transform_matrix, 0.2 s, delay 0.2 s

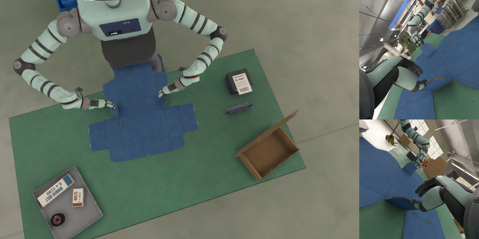R 458 -155 89, 8 33 -94, 22 91 34, 18, tips 16 30 102, 18 60 105, 4 60 105. L 454 142 90, 9 -33 -94, -22 91 -34, 19, tips 15 -29 103, 18 -61 105, 4 -61 105. Base. Camera 891 132 1259, -24 5 -97, 21 98 0
right matrix: -0.972 0.218 0.084 0.458 0.233 0.914 0.333 -0.155 -0.004 0.343 -0.939 0.089; gripper: 0.018; thumb: 0.016 0.030 0.102; index: 0.018 0.060 0.105; middle: 0.004 0.060 0.105
left matrix: -0.971 -0.223 0.090 0.454 -0.240 0.913 -0.330 0.142 -0.008 -0.342 -0.940 0.090; gripper: 0.019; thumb: 0.015 -0.029 0.103; index: 0.018 -0.061 0.105; middle: 0.004 -0.061 0.105
base: 0.000 0.000 0.000

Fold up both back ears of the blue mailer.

right matrix: -0.972 0.219 0.083 0.458 0.234 0.913 0.335 -0.182 -0.003 0.346 -0.938 0.071; gripper: 0.030; thumb: 0.014 0.019 0.104; index: 0.018 0.061 0.105
left matrix: -0.970 -0.224 0.089 0.454 -0.241 0.912 -0.332 0.169 -0.007 -0.344 -0.939 0.071; gripper: 0.029; thumb: 0.013 -0.019 0.105; index: 0.018 -0.060 0.105; middle: 0.004 -0.060 0.105
